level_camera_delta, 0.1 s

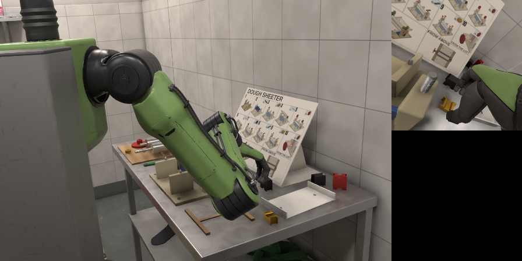R 140 477 1039, 0 100 0, 96 0 29, 46, tips 15 16 125, 21 77 126, 4 77 126, -12 78 122. Base. Camera 533, -2 28 96, 100 6 0

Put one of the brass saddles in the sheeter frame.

R500519499500500500501t500500500i500500500m500500500r500500500
